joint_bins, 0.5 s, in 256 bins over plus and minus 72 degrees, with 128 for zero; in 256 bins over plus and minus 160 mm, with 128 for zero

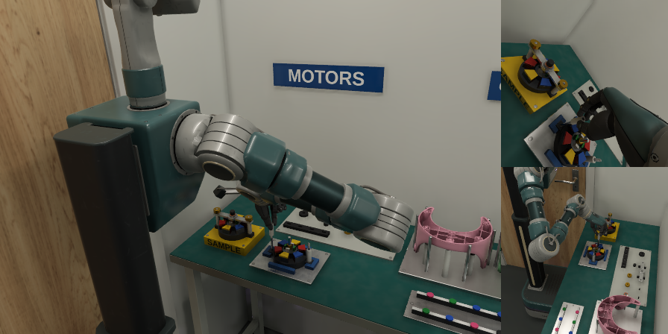R joints 35 53 -76 141 5 -84 64, 367 -94 107, 10 -13 -99, 96 28 6, 4, tips 16 38 124, 24 57 125, 7 57 125, -10 43 56, -22 42 51. Torso joints 770. Base. Camera -541 -541 737, 80 44 -41, 46 -89 -7

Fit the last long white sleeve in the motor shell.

126 128 127 125 125 131 129 0 128 128 128 128 128 128 128 128 128 128 128 128 128 128 128 128 128 128 128
